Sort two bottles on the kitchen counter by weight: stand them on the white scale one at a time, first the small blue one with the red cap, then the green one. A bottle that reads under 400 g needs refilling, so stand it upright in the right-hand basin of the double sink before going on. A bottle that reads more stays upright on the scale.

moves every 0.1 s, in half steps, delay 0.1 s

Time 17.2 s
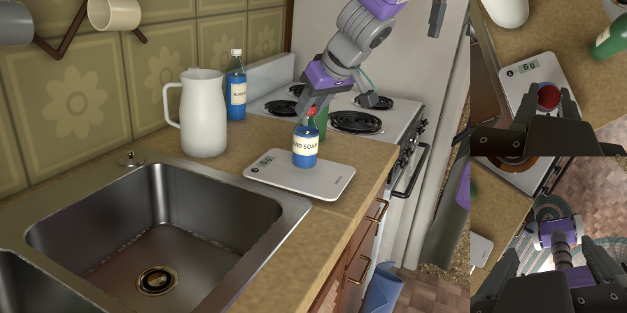C526 R628532482500600500598500522094e682462431 L538565441475582551590499544031e581459372

L498520496
L498516498
L500506500
hold
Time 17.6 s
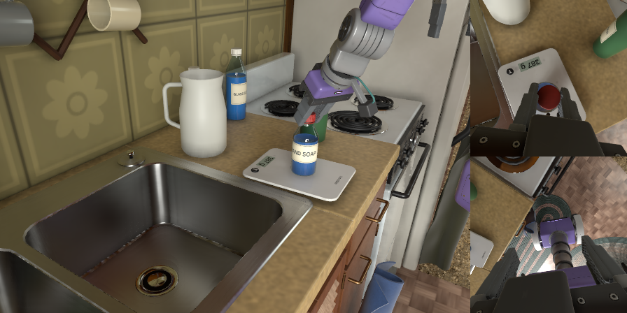C526 R628532482500600500598500522094e682462431 L538569441474582551589500545031e580459377

hold
hold
L500502500500500500527
hold
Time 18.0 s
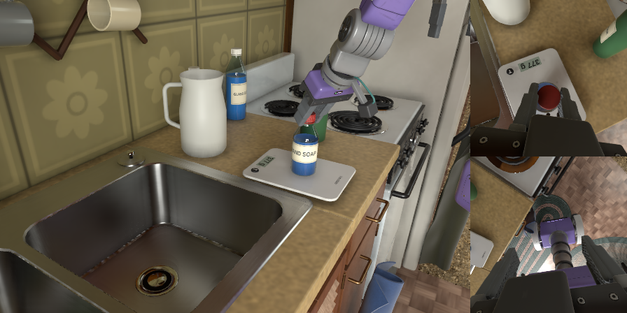C526 R628532482500600500598500522094e682462431 L538569440474582552589500545031e580459377

hold
hold
hold
L502500500
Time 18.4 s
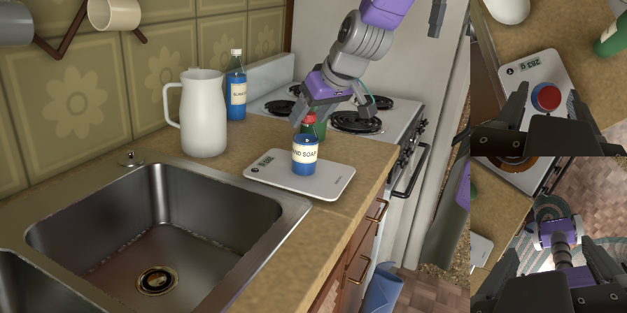C526 R628532482500600500598500522094e682462431 L538569440474582552589500545058e580459377

hold
hold
hold
hold
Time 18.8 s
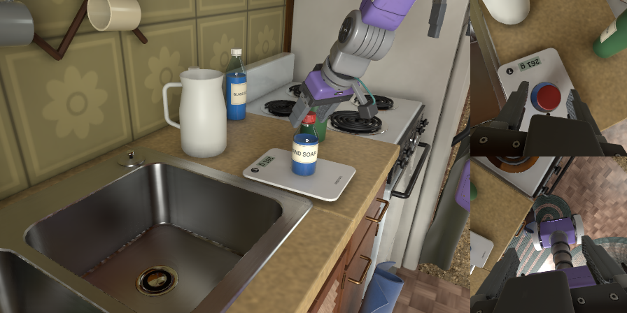C526 R628532482500600500598500522094e682462431 L538569440474582552589500545058e580459377

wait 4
L500500500500500500460
L500500500500500500460
L500500500500500500460
hold
L500500500500500500460
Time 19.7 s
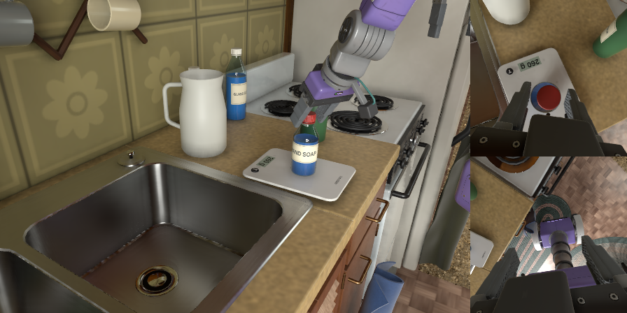C526 R628532482500600500598500522094e682462431 L538569440474582552589500545044e580459377

L500500500500500500463
hold
hold
hold
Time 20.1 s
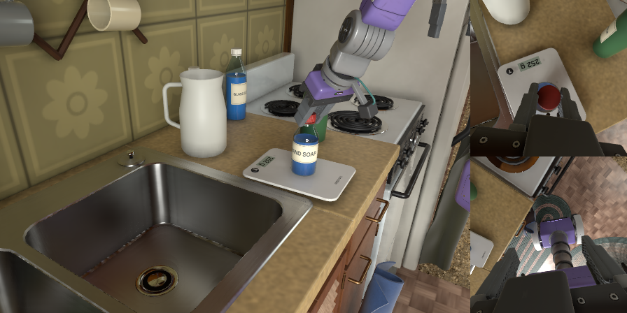C526 R628532482500600500598500522094e682462431 L538569440474582552589500545031e580459377

hold
L500490500
L500480500
L496472498e496506445
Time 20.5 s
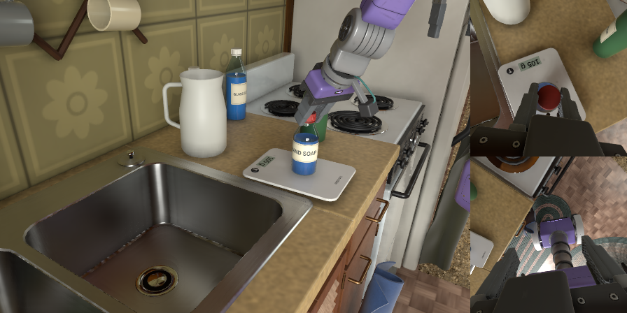C526 R628532482500600500598500522094e682462431 L538568440474582551589500545031e580459376

L492476495e479518431
L488488499e465528434
L490494499500500500500e467528448
L490490499e476524457
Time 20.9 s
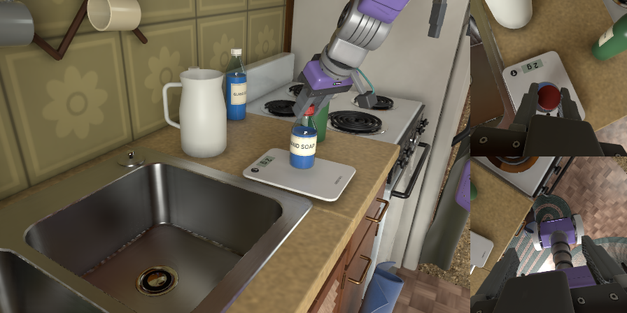C526 R628532482500600500598500522094e682462431 L536564440474582551589500545031e575464361

L492488499e482522462
L494488499e486520466
L482486496e484522466
L447482486502494500500
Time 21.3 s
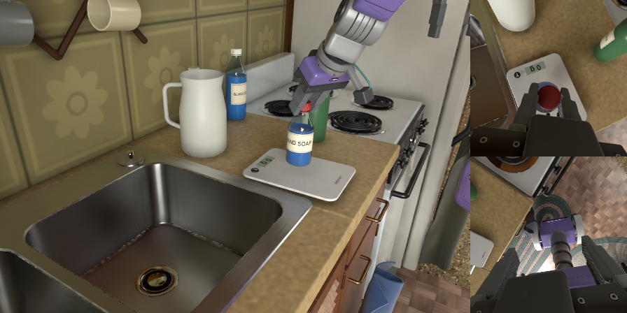C526 R628532482500600500598500522094e682462431 L534562439474582551589500545031e572467355

L416484475500490500500
L399492469500486500500
L393496468502484500500
L391498470500482500500
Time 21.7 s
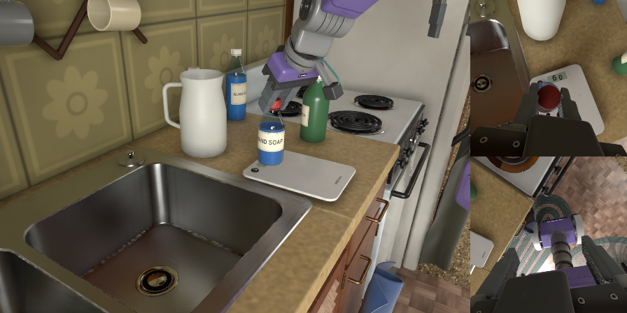C526 R628531482500600500598500522094e682462431 L515560434470582549585500552031e564476346

L391498468500480500500
L391500468500478502500
L391506468500478502500
L395520470502480502500
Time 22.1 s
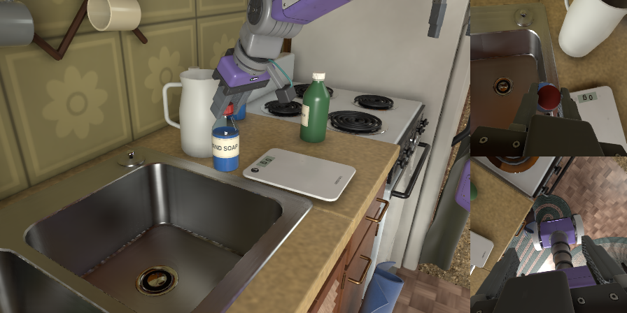C526 R628532482500600500598500522094e682462431 L491560427463582544577500564031e556487344

L403540471502480502500e462548516
L418564475500482502500e463548522
L438580481500484502500e464554520
L457594487e466558516
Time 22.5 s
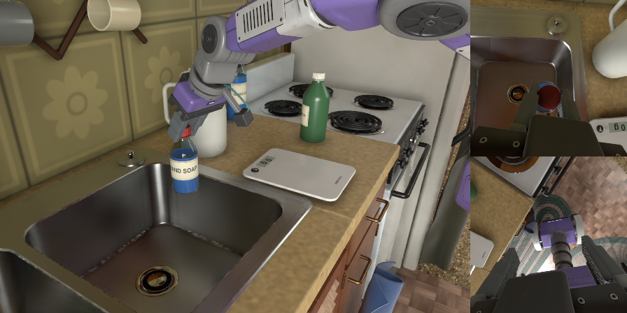C526 R628532482500600500598500522094e682462431 L472572422458582538567500574031e547498348

L473600491502494500500e470560515
L485604494e474560513
L492602497
L498594500500500502500
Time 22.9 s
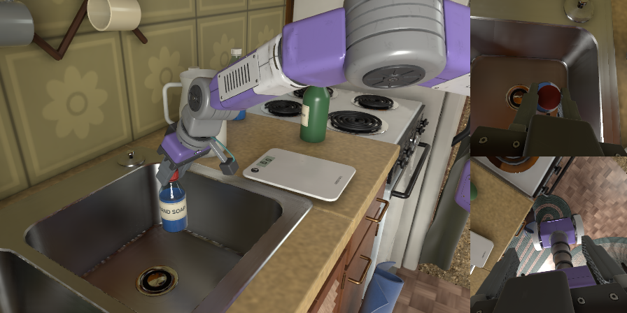C526 R628531482500600500598500522094e682462431 L466596420456582537564499577031e540512351

L502582500
L502562502
L500546500
L500528500
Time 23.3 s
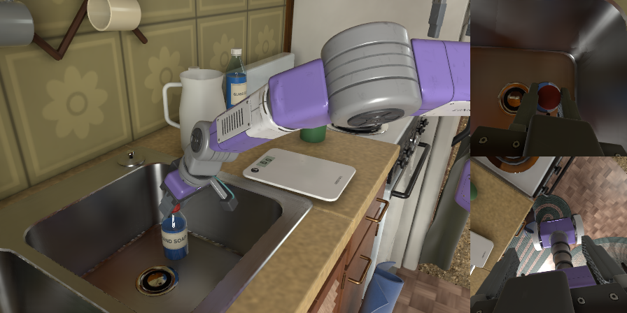C526 R628532482500600500598500522094e682462431 L466613420456582537564500577031e537524353

L500518498
L500506500
hold
hold
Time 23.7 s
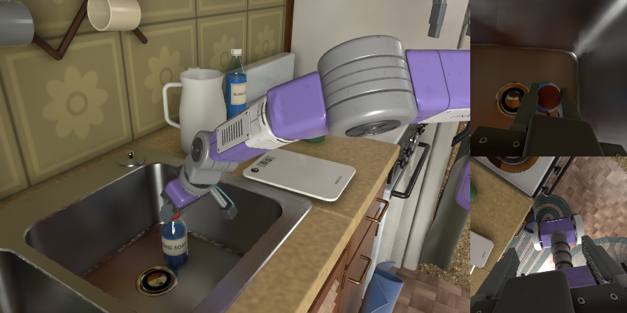C526 R628532482500600500598500522094e682462431 L466616420456582537564500577031e537528354

L502502500500500500527
hold
hold
hold
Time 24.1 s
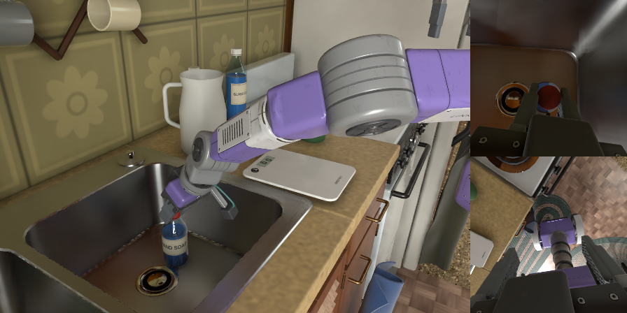C526 R628532482500600500598500522094e682462431 L466616420455582537564500577033e537528354

hold
hold
hold
hold
L500490500500500500522
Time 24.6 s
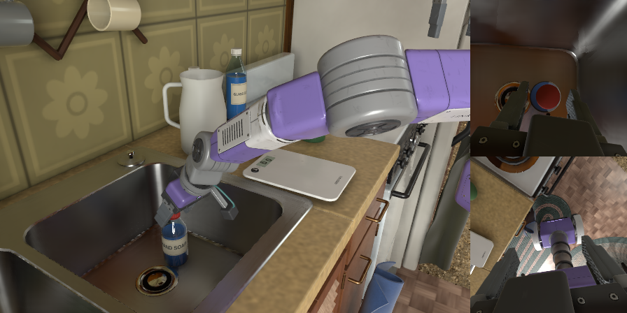C526 R628532482500600500598500522094e682462431 L466616420456582537564500577058e537528354

L502476498
L504452496e507460493
L507430495e511444489
L513410495e518430486
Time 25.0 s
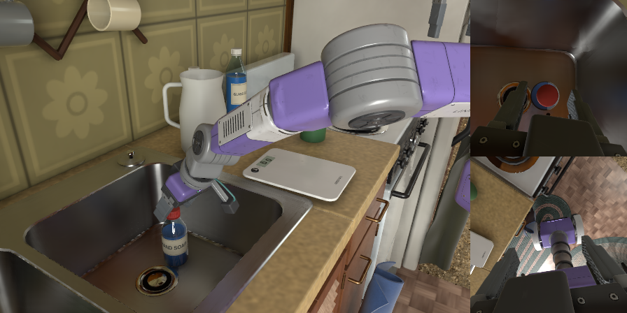C526 R628532482500600500598500522094e682462431 L466611419456582537564500577069e537523353

L519400496e524426482
L528398505500502498500e528426487
L536404516500504498500
L549412531500506500500
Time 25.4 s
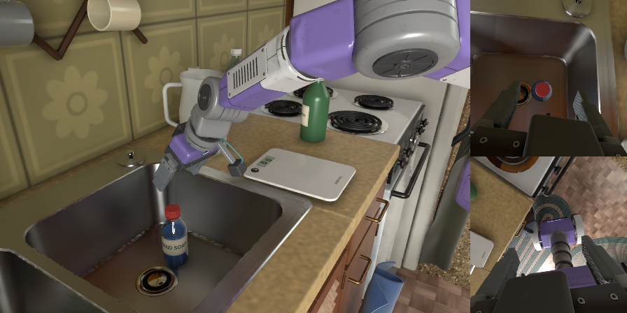C526 R628532482500600500598500522094e682462431 L472587420456582537565500576080e544503349

L560422543500508500500
L569434552500510500500e531436515
L574446556500512500500e528442523
L578458563500512498500e523450527
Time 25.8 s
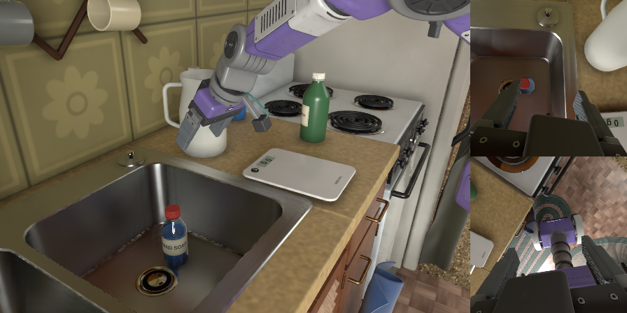C526 R628532482500600500598500522094e682462431 L483572427458582539569500573080e549492351

L579468565500512498500e521458530
L581474569500514500500e518462534
L583476569500514500500e516468536
L583476569500514500500e514472536
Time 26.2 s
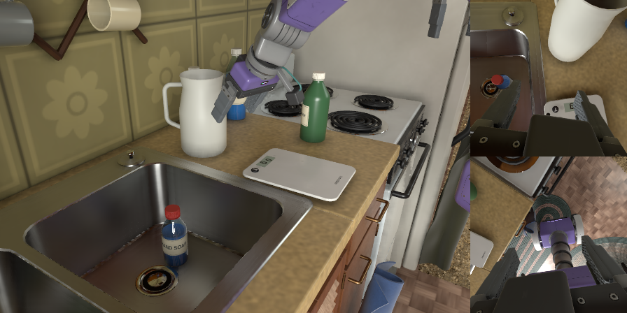C526 R628532482500600500598500522094e682462431 L501564442462582543575500566080e554482358

L581478569500514500500e512476536
L581476569500514500500e510480537
L583478567500514498500e508486537
L583478569500512498500
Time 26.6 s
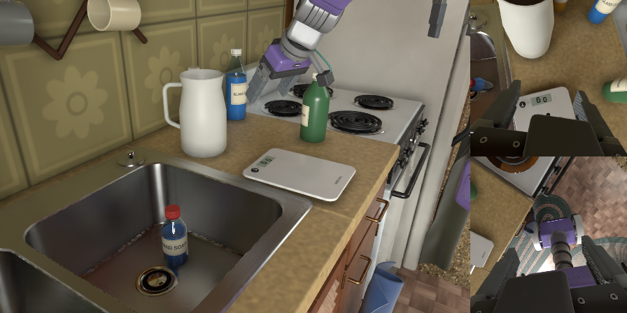C526 R628532482500600500598500522094e682462431 L521558459467582547582500557080e558475368

L583476569500512500500
L581476569500512500500
L581478567500510500500
L577478565500510500500
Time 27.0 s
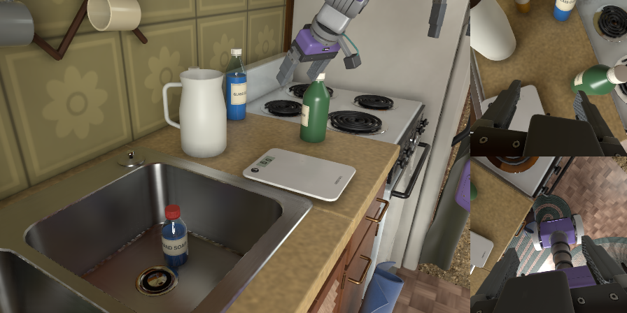C526 R628532482500600500598500522094e682462431 L538554472471582550587500550080e558475375

L572480560500508500500e497506548
L559482549
L546486539
L531492526
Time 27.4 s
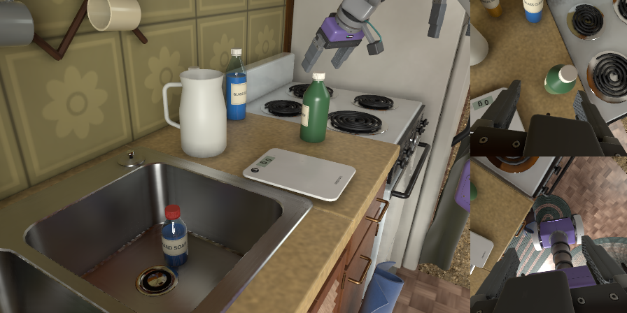C526 R628532482500600500598500522094e682462431 L553549485474582551589501545080e557476385

L519496514
L507496507
hold
L500500500
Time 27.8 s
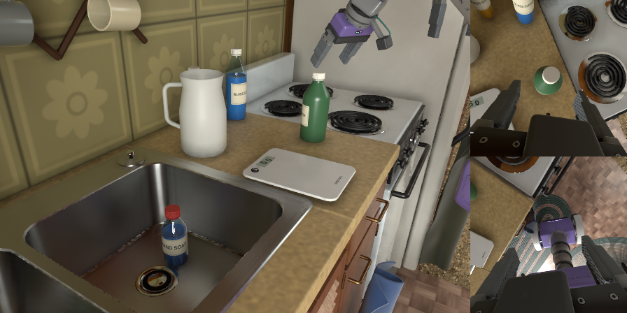C526 R628532482500600500598500522094e682462431 L558548489474582551589500545080e556477389

hold
L500502500
L497508506
L495518513
L489532525500502500500
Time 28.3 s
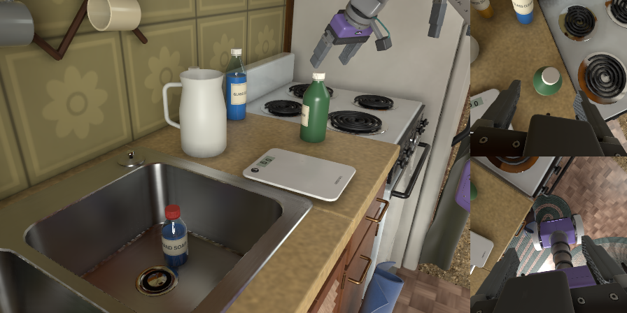C526 R628531482500600500598500522094e682462431 L558549490474582551589500545080e556478390

L486542533500502500474e464554532
L486542533e466554533
L489536525e479540526
L492524517e486528517
